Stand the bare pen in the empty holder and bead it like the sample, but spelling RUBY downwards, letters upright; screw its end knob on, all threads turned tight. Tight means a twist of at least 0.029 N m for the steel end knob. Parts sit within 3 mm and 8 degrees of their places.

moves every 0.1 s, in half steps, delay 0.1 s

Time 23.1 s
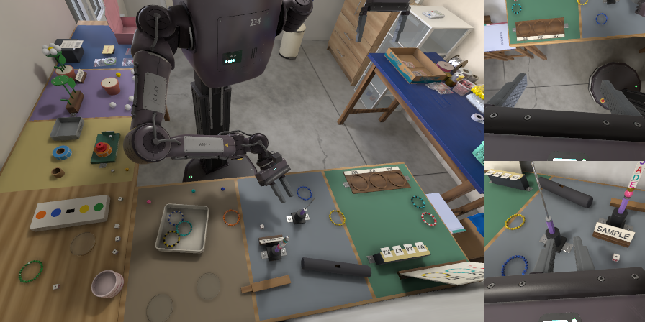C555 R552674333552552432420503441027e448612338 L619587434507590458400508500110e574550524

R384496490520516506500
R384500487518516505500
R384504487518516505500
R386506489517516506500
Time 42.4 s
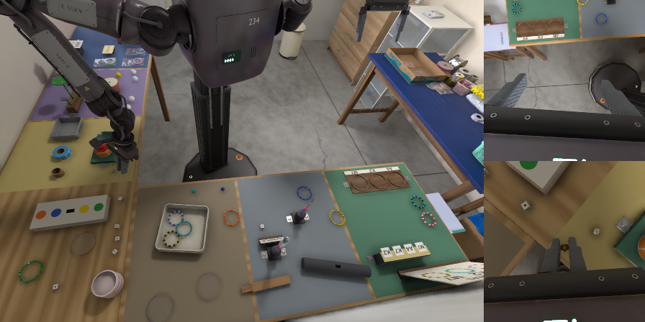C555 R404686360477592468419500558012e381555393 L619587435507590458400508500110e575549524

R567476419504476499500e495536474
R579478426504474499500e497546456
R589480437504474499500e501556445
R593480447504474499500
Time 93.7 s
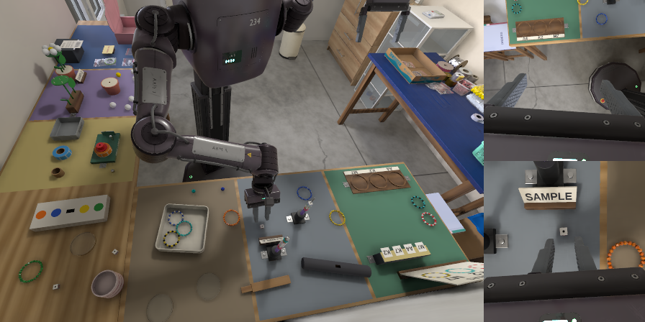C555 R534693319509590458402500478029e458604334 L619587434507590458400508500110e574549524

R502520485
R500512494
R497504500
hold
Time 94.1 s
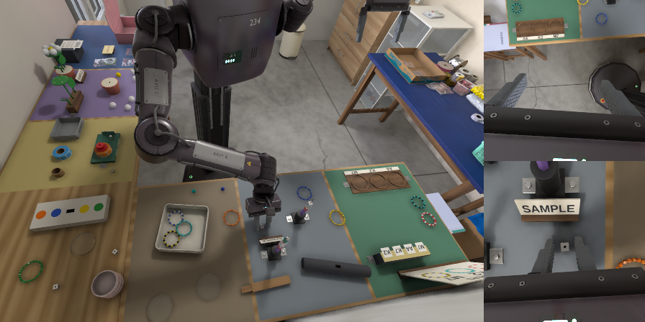C555 R535697314510590457403500477029e459605335 L619587434507590458400508500110e574549524

R497498500500500500471
R499498501
hold
hold
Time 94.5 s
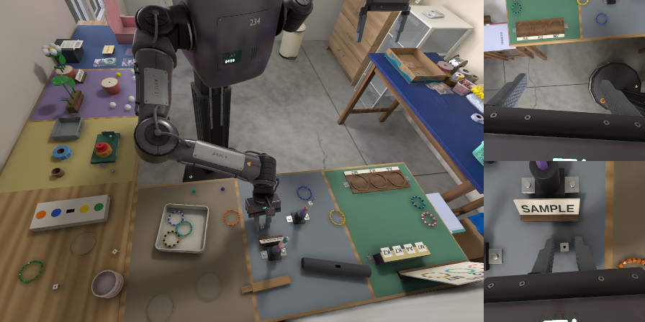C555 R535697314510590457403500477024e459605335 L619587434507590458400508500110e574549524

hold
hold
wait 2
R497480500500498500500e503484494
R499458501501494501500e497476491
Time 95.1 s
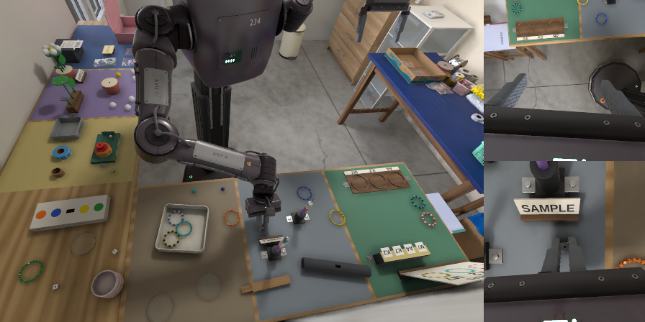C555 R535697314510590457403500477011e459605335 L619587434507590458400508500110e574549524

R507444504506476503500e490468490
R515440508508458506500
R524440508510448507500
R529442511508444506500
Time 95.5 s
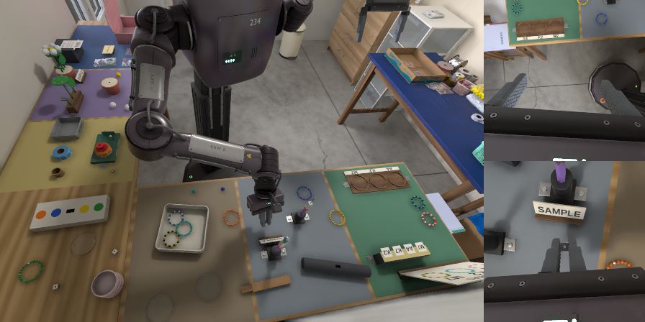C555 R537686315515592463408498460011e456597332 L619587434507590458400508500110e574549524

R532446511508444503500
R534448513507444502500
R535448514504442499500
R536446513503442497500
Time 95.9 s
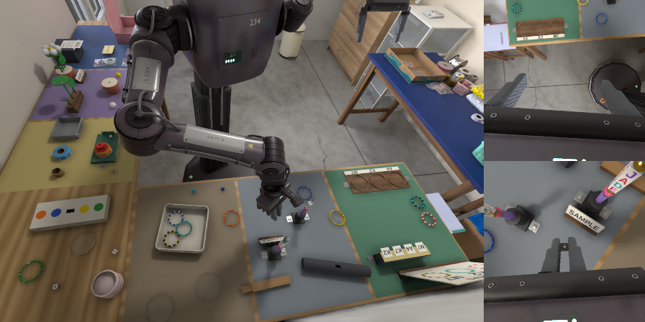C555 R544676317523594475430499429011e456590331 L619587434507590458400508500110e574549524

R538448511502444496500
R539448513500444494500
R539450516500444492500
R538452514499444490500
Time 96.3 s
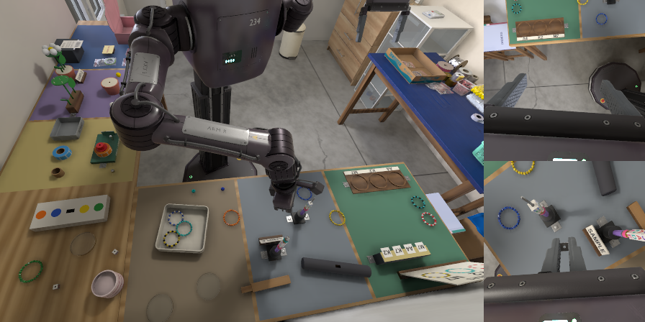C555 R554663320534594491472501404011e457584330 L619587434507590458400508500110e574549524

R534454513499450490500
R529458511497458491500
R525468509499472493500
R520474506499486496500
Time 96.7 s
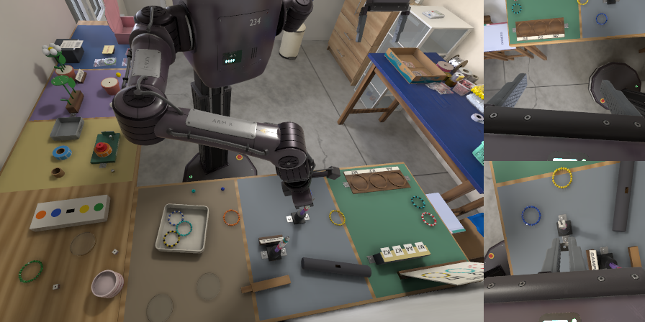C555 R561654323541591504507501400011e460579330 L619587434507590458400508500110e574549524

R510486505
hold
R497498500
hold
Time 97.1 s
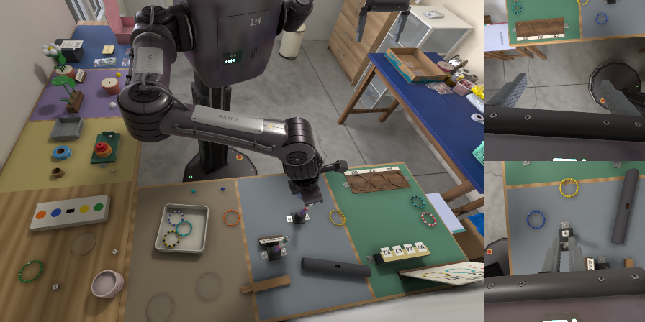C555 R565650324542590507517500401011e462578331 L619587434507590458400508500110e574549524

hold
hold
R506500500
R514500503
R518502505
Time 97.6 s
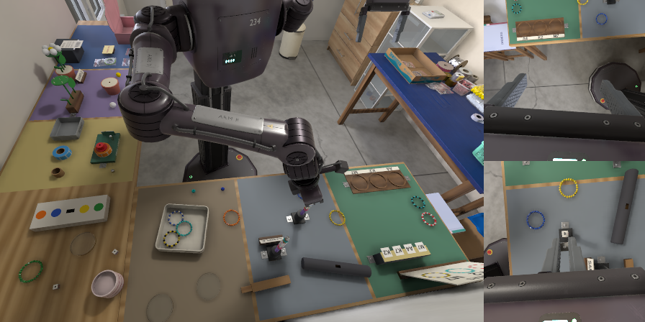C555 R566650323543590507516500401011e463578331 L619587434507590458400508500110e574549524

R518502502
R513500502
R506500500
R501502501
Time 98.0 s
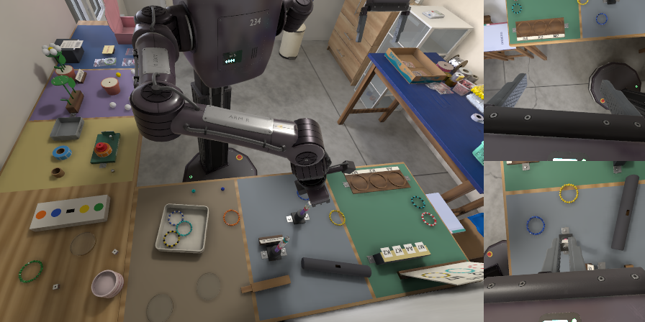C555 R570650324542590507516500401011e467578332 L619587434507590458400508500110e574549524

R499504501
R496504501
R496504501
R497504500
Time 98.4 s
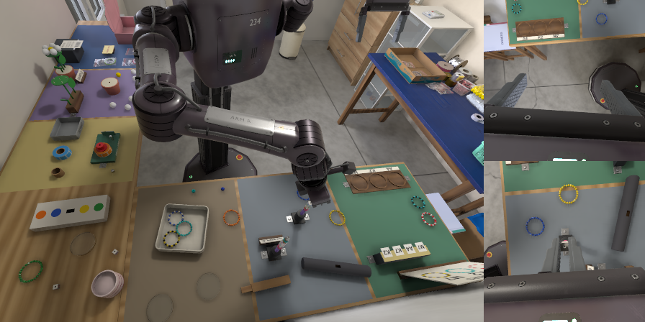C555 R570651324543590507516500401011e468578332 L619587434507590458400508500110e574549524

R499504501
R497502503
hold
hold
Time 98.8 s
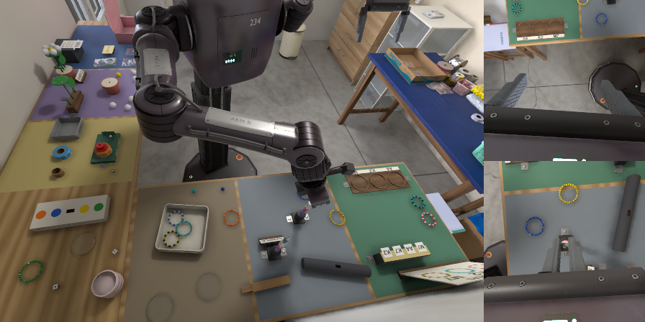C555 R571652324542590507516500401011e468579332 L619587434507590458400508500110e574549524

hold
R499516501
R499534501
R499538501
R497530503499498499515
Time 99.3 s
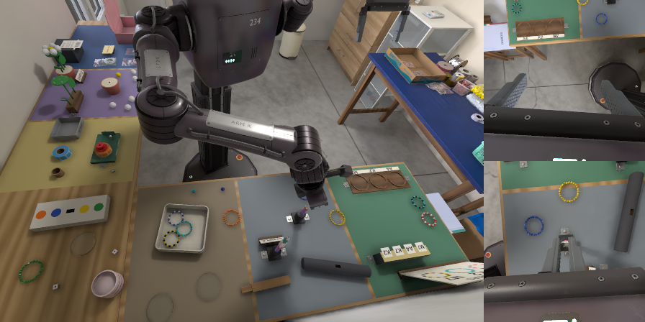C555 R571655324542590507516500401011e469581332 L619587434507590458400508500110e574549524

R497516503
hold
hold
hold
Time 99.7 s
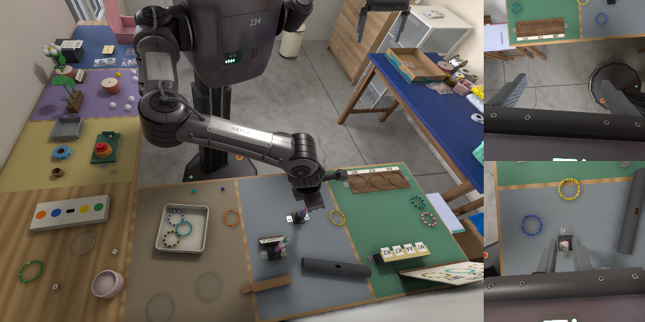C555 R571661324543590507517500402026e469583332 L619587434507590458400508500110e574549524

hold
R475496496
R448492491500502500500
R421490480501506501500
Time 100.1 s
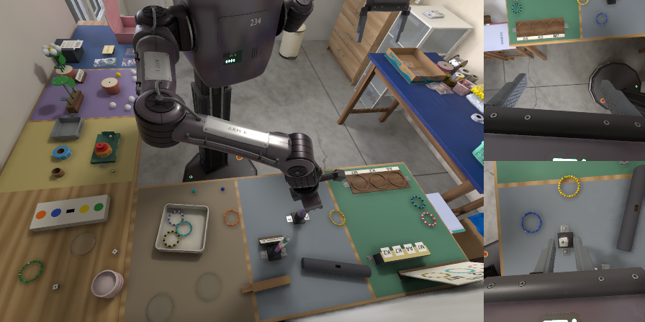C555 R567660324543590507517500401026e467583332 L619587434507590458400508500110e574549524

R405490471503512503500
R399494462504522507500
R403500457504530510500e438488501
R407504456504534510500
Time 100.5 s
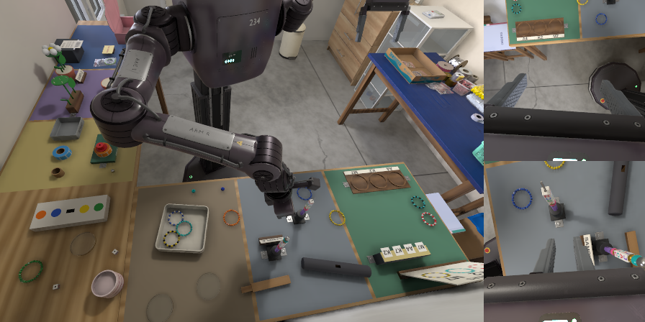C555 R547659316540592503504502400026e450582330 L619587434507590458400508500110e574550524

R410504456504536510500
R408508454504536510500
R410508453503536509500
R410510453501536507500
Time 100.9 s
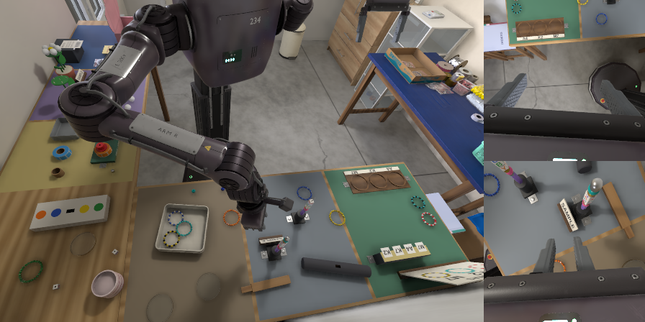C555 R527660306533594496476504403026e436580331 L619587434507590458400508500110e574549524

R411510451501536507503
R411510454501536507500
R411512454498536507500
R411514454497538506500
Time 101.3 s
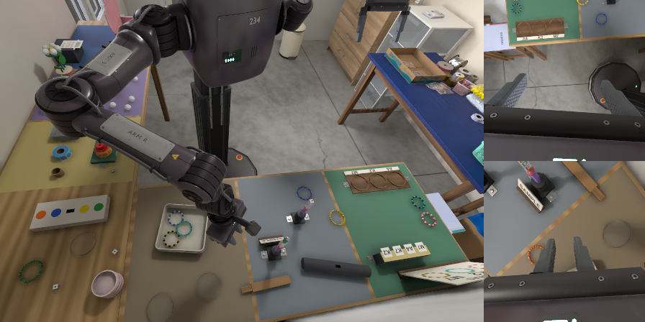C555 R507663295526596488450503414026e426581334 L619587434507590458400508500110e574549524

R410514453497538506500
R411514454498536504500
R411516454497536503500
R411516454494538503500
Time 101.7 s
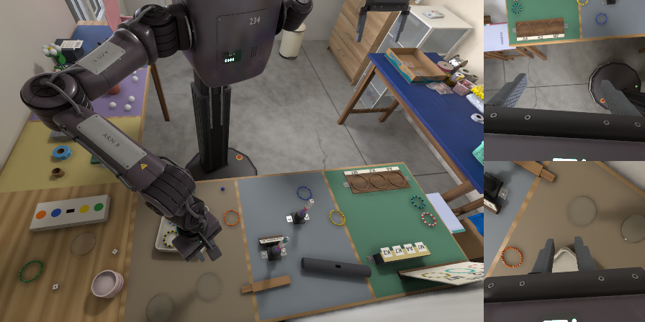C555 R488666284518596481427500431029e417582338 L619587434507590458400508500110e574549524

R411518454494538503500e478500512
R412518456496536501500e477496513
R412516456494536500500
R412518459493536501500
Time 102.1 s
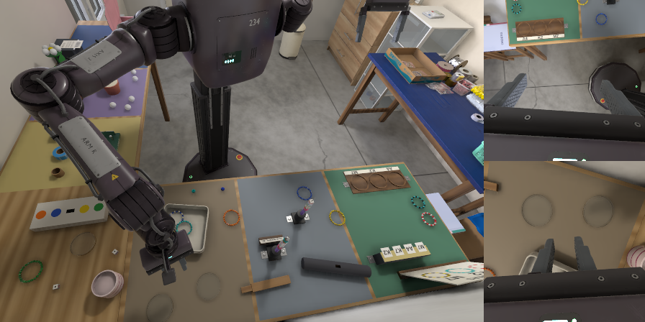C555 R468671274510596473411497455029e411582342 L619587434507590458400508500110e574550524

R412522459492536500500
R414522457490536498500
R411522457490536498500
R412522459490536498500
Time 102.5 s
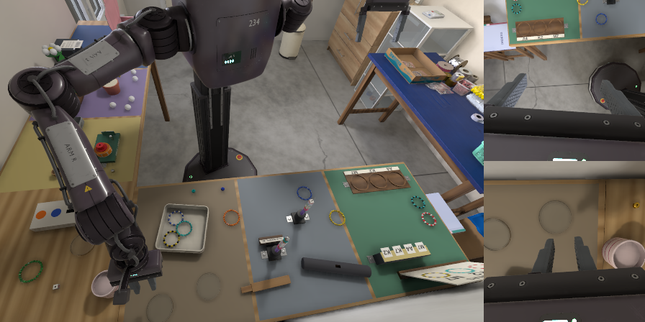C555 R449676264502594466402495482029e407584344 L619587434507590458400508500110e574550524

R414524460489536497500
R414526460489536497500
R414526460489534497500
R419528463490526498500
